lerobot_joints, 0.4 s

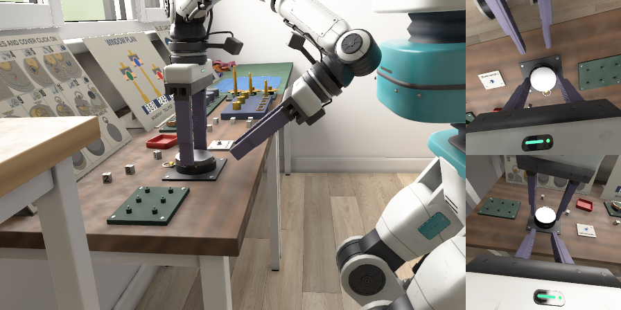R joints 93 -15 -118 111 -135 100 -42, 405 63 46, 79 -5 -62, -7 -100 0, 42. L joints 91 19 -100 86 -90 79 -121, 495 56 37, 4 0 -100, 14 99 1, 69. Torso joints 228. Base. Camera 337 804 272, 11 -95 -31, -99 -9 -6
{"right_j1.pos": 93.2, "right_j2.pos": -14.9, "right_j3.pos": -118.2, "right_j4.pos": 111.0, "right_j5.pos": -135.0, "right_j6.pos": 99.5, "right_j7.pos": -42.3, "right_grip.pos": 33, "left_j1.pos": 91.1, "left_j2.pos": 18.5, "left_j3.pos": -100.0, "left_j4.pos": 85.8, "left_j5.pos": -90.5, "left_j6.pos": 79.5, "left_j7.pos": -120.5, "left_grip.pos": 54, "t1.pos": 228.5, "forward.pos": 0.0, "left.pos": 0.0, "turn_left.pos": 0.0}

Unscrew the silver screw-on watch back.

{"right_j1.pos": 93.2, "right_j2.pos": -14.9, "right_j3.pos": -118.2, "right_j4.pos": 111.0, "right_j5.pos": -135.1, "right_j6.pos": 99.5, "right_j7.pos": -42.3, "right_grip.pos": 33, "left_j1.pos": 91.4, "left_j2.pos": 17.9, "left_j3.pos": -99.1, "left_j4.pos": 83.8, "left_j5.pos": -87.9, "left_j6.pos": 81.6, "left_j7.pos": -116.1, "left_grip.pos": 47, "t1.pos": 228.6, "forward.pos": 0.0, "left.pos": 0.0, "turn_left.pos": 0.0}
